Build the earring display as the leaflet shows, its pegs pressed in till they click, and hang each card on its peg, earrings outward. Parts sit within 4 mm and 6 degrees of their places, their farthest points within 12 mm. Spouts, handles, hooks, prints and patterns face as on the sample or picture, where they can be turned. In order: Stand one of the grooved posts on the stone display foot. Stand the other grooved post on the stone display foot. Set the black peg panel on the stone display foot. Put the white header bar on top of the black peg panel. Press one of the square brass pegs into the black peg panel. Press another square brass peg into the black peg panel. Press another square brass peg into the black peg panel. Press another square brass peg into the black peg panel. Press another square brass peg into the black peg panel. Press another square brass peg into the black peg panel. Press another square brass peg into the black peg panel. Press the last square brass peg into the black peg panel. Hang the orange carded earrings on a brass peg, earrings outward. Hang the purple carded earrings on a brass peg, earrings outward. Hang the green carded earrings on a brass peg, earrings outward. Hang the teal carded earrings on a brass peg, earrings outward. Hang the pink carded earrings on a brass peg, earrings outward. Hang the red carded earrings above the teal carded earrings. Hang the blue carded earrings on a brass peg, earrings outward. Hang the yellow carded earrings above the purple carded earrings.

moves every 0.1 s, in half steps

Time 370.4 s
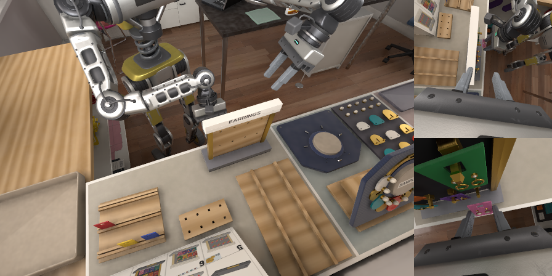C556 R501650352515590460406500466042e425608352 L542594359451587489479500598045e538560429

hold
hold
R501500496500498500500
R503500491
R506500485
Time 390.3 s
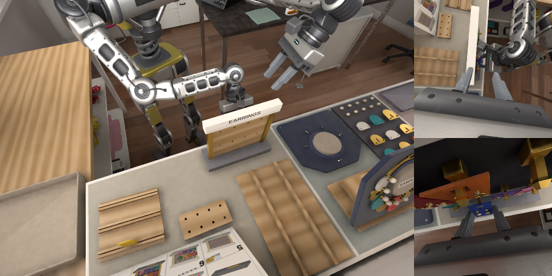C556 R525649356514590460406500466042e446608369 L542594359451587489479500598045e538560429

R505504490
R503504495
R501502497
R500502500500500500511
hold
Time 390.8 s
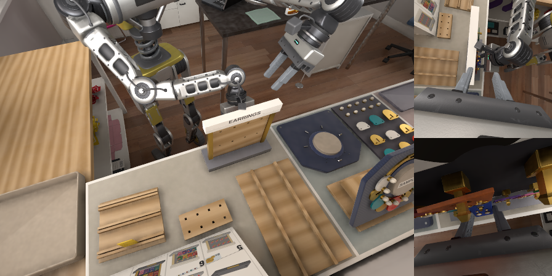C556 R526650354514590460406500466047e447607369 L542594359451587489479500598045e538560429

hold
R500500500
R500498500
R499492503
R496482508
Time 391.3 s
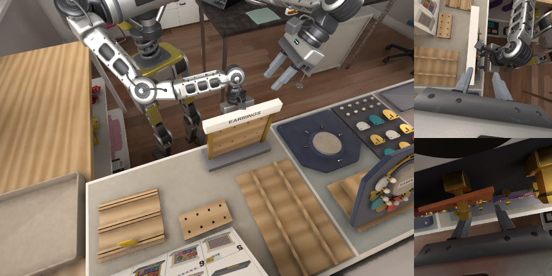C556 R526650354514590460406500466053e447607369 L542594359451587489479500598045e538560429

R487472511e491496486
R473468513502498499500
R445482506501496497500
R420498493501496496500
R400508478497496492500
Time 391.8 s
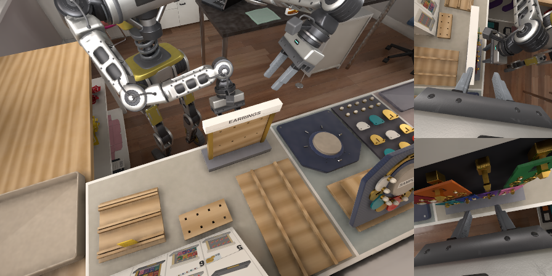C556 R515644356517590460407502464053e437611362 L542594359451587489479500598045e538560429

R392510466493494492500
R391510452491496491500e372516456
R396506442491498491500e371500461
R400504434489498491500e374488468
R406502426489498491500e375480474
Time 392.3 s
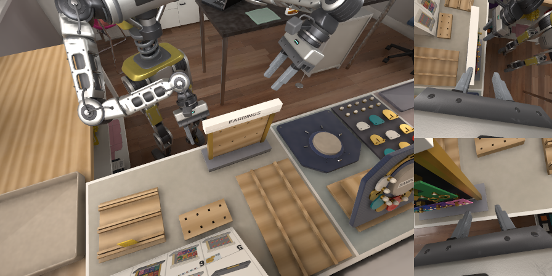C556 R489646345526585455408507461053e403614352 L542593359451587489479500598045e538560429

R413502417487500492500e384470480
R419502409487502494500
R424500403487504494500
R429502401485504494500
R434504397484504497500
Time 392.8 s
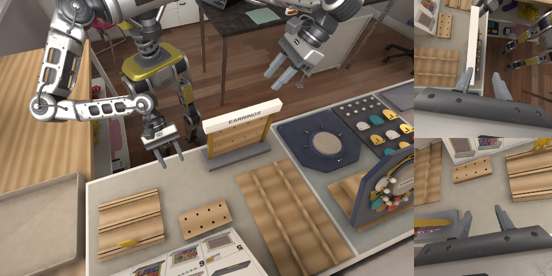C556 R467646321531577445409509461053e376605349 L542594359451587489479500598045e538560429

R437504394484506497500
R441504391484508497500e461464496
R443510391485508499500
R442512389483508499500
R441518393484508501500
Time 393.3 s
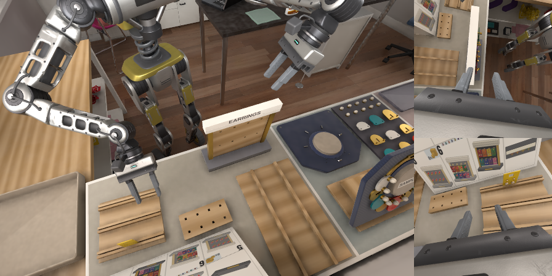C556 R449649290529567431406505466053e366597349 L542594359451587489479500598045e538560429

R442522401485510501500
R446528413488510502500
R456526437492506503500
R470518461497504503500
R484510484
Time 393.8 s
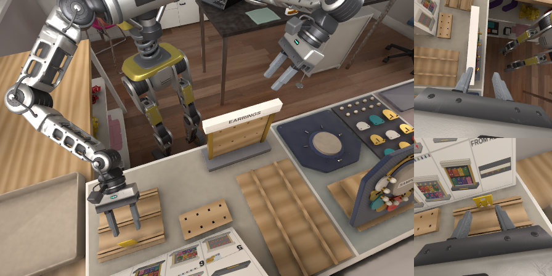C556 R436654270523561424404500471053e367598350 L542594359451587489479500598045e538560429

hold
hold
hold
hold
R504506492
R506512485
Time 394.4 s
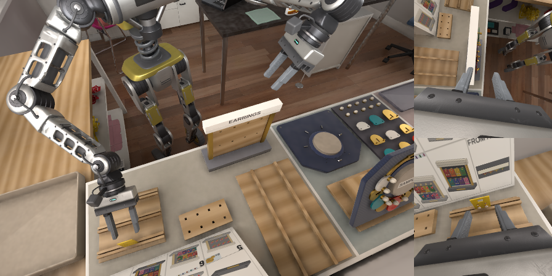C556 R436655269522561424404500472053e367599350 L542594359451587489479500598045e538560429

R510518478499498498500
R510520473
R507516477
R504510486
R503506495
